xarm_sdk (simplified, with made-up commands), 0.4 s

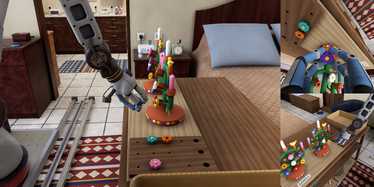R 666 293 129, 48 27 -84, -68 71 -16, 7, tips 19 -12 145, 18 11 145, -18 11 145, -18 -13 145. Base. Camera 652 -433 512, 3 90 -42, 100 -4 -1
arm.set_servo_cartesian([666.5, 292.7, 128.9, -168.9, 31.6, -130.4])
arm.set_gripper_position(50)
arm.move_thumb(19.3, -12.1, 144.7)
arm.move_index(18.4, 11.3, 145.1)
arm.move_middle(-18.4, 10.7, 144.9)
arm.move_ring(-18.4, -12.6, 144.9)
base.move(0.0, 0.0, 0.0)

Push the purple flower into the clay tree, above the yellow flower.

arm.set_servo_cartesian([677.6, 310.2, 157.0, -167.4, 46.7, -145.9])
arm.set_gripper_position(0)
arm.move_thumb(17.9, -3.1, 140.7)
arm.move_index(18.4, -3.7, 138.2)
arm.move_middle(-18.4, -2.3, 138.7)
arm.move_ring(-18.4, 3.1, 138.0)
base.move(0.0, 0.1, 0.0)
